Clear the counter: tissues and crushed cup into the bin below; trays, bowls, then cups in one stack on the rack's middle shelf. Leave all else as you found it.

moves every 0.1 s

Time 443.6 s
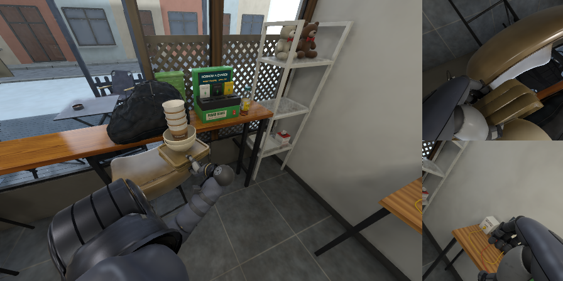C538 R642572235529589535557455569046t515516624i521577626m504577625r487578622l473579609e600613175 L472615364433482572510402485039t516469623i521416625m504415624r488415621l473418609e459637284 E545538

R501500497 B566498475
B569498474
B571498475
B573498475
B574498473
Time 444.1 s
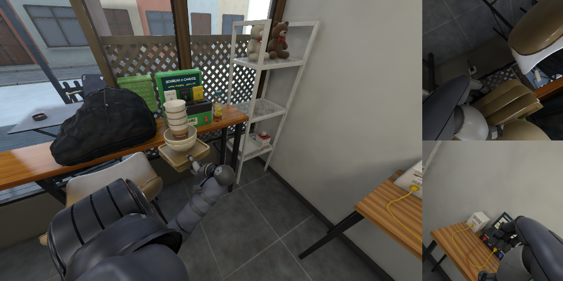C538 R642572235529589535557455569046t515516624i521577626m504577625r487578622l473579609e600613175 L472615364433482572510402485039t516469623i521416625m504415624r488415621l473418609e459637284 E545538

B575498473
B575498473
B575498473
B575498473
B574498473
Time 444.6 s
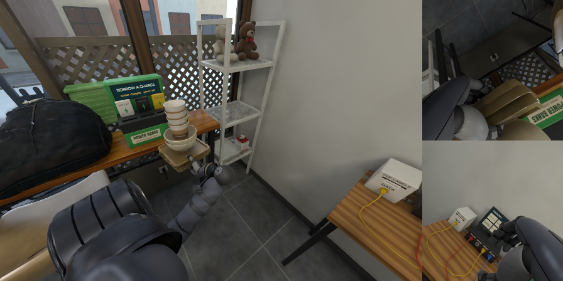C538 R642572235529589535557455569046t515516624i521577626m504577625r487578622l473579609e600613175 L472615364433482572510402485039t515469623i521416625m504415624r488415621l473418609e459637284 E545538

B572498473
B570498474
B569498475
B566498477
B563498478
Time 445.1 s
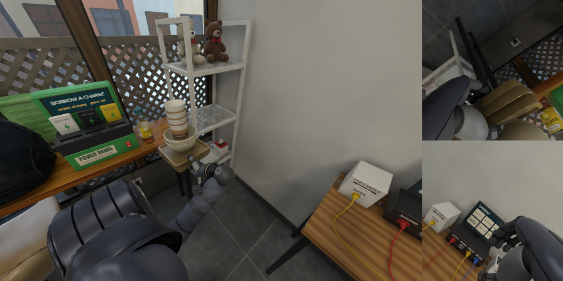C538 R642572235529589535557455569046t515516624i521577626m504577625r487578622l473579609e599613175 L472615364433482572510402485039t515469623i521416625m504415624r488415621l473418609e459637284 E545538

L499496498 B560499479
B556499481
B552499481
B548499482
R500499497 B543499484
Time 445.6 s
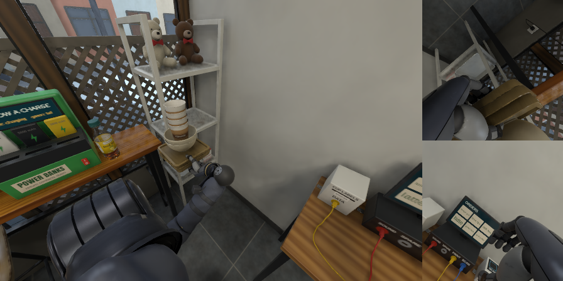C538 R642572235529589535557455569046t515516624i521577626m504577625r487578622l473579609e599613175 L472615364433482572510402485039t515469623i521416625m504415624r488415621l473418609e459637283 E545538

L499496498 B538499486
B533499488
B528499491
B523499493
B517500495
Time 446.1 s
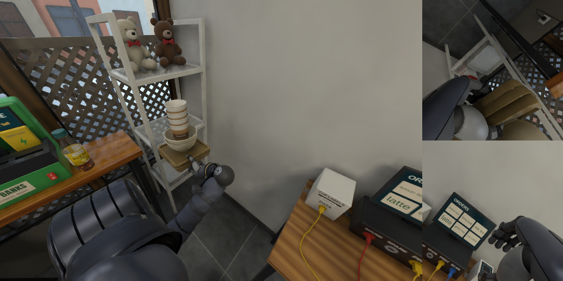C538 R642572235529589535557455569046t515516624i521577626m504577625r487578622l473579609e599613175 L472616364433482572510402485039t515469623i521416625m504415624r488415621l473417609e458637283 E545538

R499500497 B512500497
B506500497
hold
hold
L500498497500500500500 B500500500
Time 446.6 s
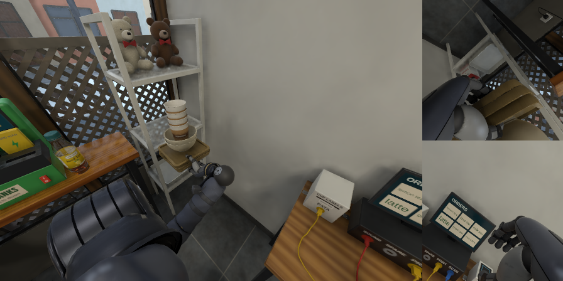C538 R642572235529589535557455569046t515516624i521577626m504577625r487578622l473579609e600613175 L472615364433482572510402485039t515469623i521416625m504415624r488415621l473417609e459637284 E545538

hold
hold
hold
hold
L499496498m500515498
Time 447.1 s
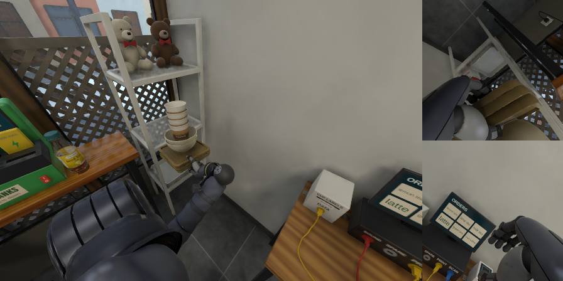C538 R642572235529589535557455569046t515516624i521577626m504577625r487578622l473579609e600613175 L472616364433485573509401488039t515469623i521416625m504415624r488415621l473417609e460637284 E545538

hold
hold
hold
hold
hold
hold
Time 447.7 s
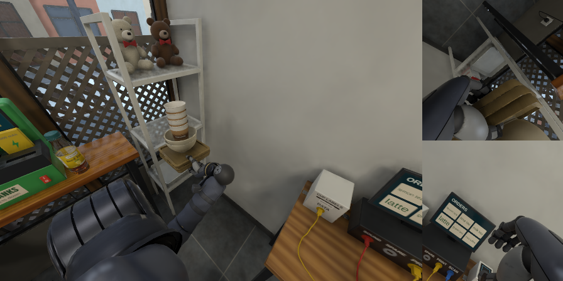C538 R642572235529589535557455569046t515516624i521577626m504577625r487578622l473579609e600613175 L472616364433485573509401488039t515469623i521415625m504415624r488415621l473417609e460637284 E545538

hold
hold
hold
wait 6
L498501516505499502500
L496507533506498503500
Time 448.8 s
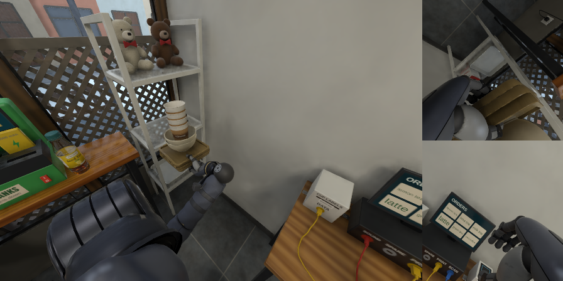C538 R642572235529589535557455569046t515516624i521577626m504577625r487578622l473579609e600613176 L472617369432484572510401487039t515469622i521415625m504415624r488415621l473418609e460637286 E545538

L495509542506498503500
L496510542505498503500
L496509540505498503500
L496508539505498503500
L495507538506499503500
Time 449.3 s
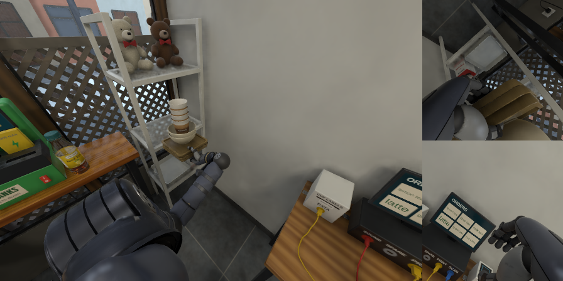C538 R642572235529589535557455569046t515516624i521577626m504577625r487578622l473579609e600613175 L470625391430479568513402484039t515469622i521415625m504415624r488415621l473417609e462634298 E545538

L493507539506499503500
L491508538505498503500
L488507536505498503500
L484506534
L481505532
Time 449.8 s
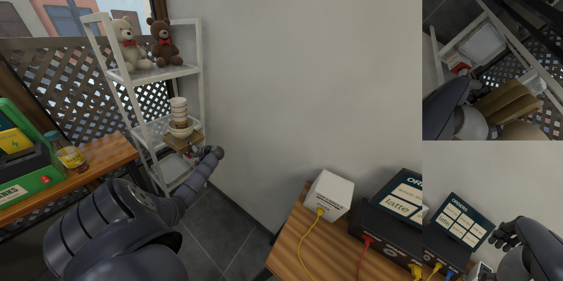C538 R642572235529589535557455569046t515516624i521577626m504577625r487578622l473579609e599613175 L464631410428476566516403482039t515469622i521416625m504415624r488415621l473417609e464628310 E545538

L477506531
L474506530
L471505528
L470504527
L471504526504500502500
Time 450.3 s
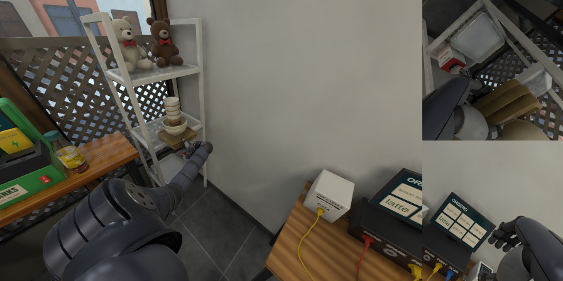C538 R642572235529589535557455569046t515516624i521577626m504577625r487578622l473579609e600613175 L450637427428476566516403482039t515469622i521415625m504415624r488415621l473417609e461622320 E545538

L472503524
L475502521
L478501519
L482500515
L486498511
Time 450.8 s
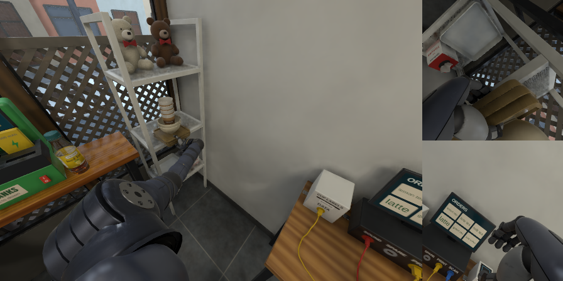C538 R642572235529589535557455569046t515516624i521577626m504577625r487578622l473579609e600613175 L438641438428475565516403482039t515469622i521415625m504415624r488415621l473417609e460614329 E545538

L493496505
hold
hold
L500494497
hold
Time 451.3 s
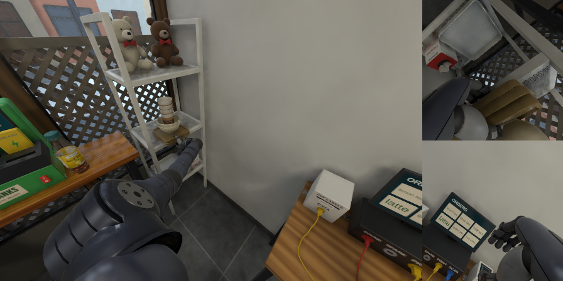C538 R642572235529589535557455569046t515516624i521577626m504577625r487578622l473579609e600613175 L437642439429476566516403482039t515469622i521415625m504415624r488415621l473417609e460612331 E545538

hold
hold
hold
hold
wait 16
L498495499503499503500
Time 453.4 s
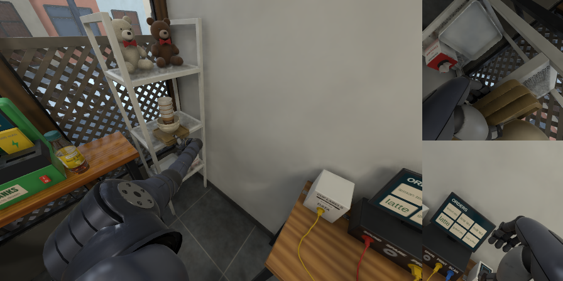C538 R642572235529589535557455569046t515516624i521577626m504577625r487578622l473579609e600613175 L437642439429476566516403482039t515469622i521415625m504415624r488415621l473417609e460612330 E545538

L497496499502499504500
L498498499
L500500499
L500500498
L500501497
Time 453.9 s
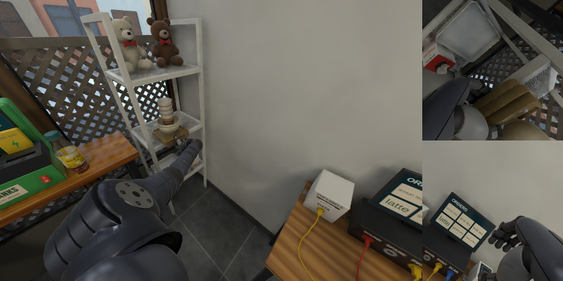C538 R642572235529589535557455569046t515516624i521577626m504577625r487578622l473579609e600613175 L436644440429475565518403483038t516469623i521415625m504415624r487415621l473418609e461611332 E545538

L500501497r501507499
L500502498
hold
Lr500507500
Ll500501500
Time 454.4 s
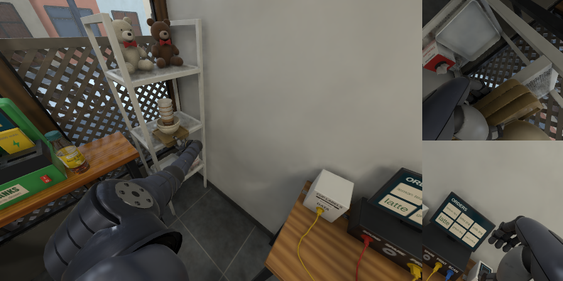C538 R642572235529589535557455569046t515516624i521577626m504577625r487578622l473579609e599613176 L436645440429474565519403482038t516470623i521417625m504417624r488417621l473419609e462610334 E545538

Lt501481494m500513497r500507499l500503500
L500500498
Li500521497m500514497r501507499l499502501
Ll499502501
Lt501479494l500501500
Lr500507499l501500500
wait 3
Ll500499500
hold
Li500519497m501512498r500506499l499500500
hold
Lm501512497
Ll500501500
hold
hold
L500498498t500484496i500515498m500510498r500505499
